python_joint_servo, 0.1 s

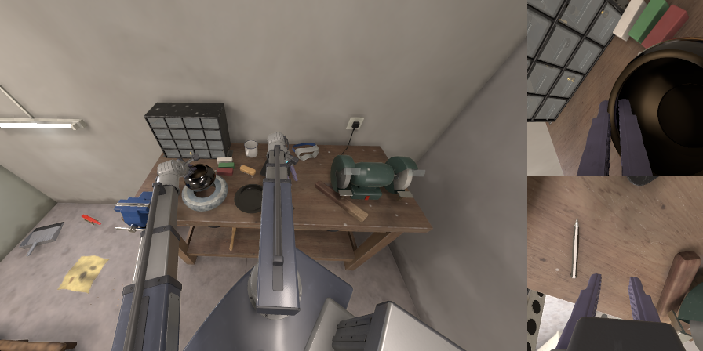R joints 56 56 60 -23 -99 -38, 244 -617 990, -41 -8 -91, -28 -93 21, 30. L joints -38 104 129 12 -44 111, 660 -354 1044, 47 -56 -68, -82 1 -57, 8. Torso joints 717. Camera 8 -65 1667, 41 -54 -74, -80 -60 0
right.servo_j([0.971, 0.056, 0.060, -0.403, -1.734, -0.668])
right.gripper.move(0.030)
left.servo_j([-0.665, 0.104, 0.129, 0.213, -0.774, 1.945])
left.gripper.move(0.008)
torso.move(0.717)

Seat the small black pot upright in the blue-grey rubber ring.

right.servo_j([1.011, 0.054, 0.058, -0.243, -1.762, -0.646])
left.servo_j([-0.665, 0.102, 0.127, 0.220, -0.775, 1.934])
left.gripper.move(0.000)
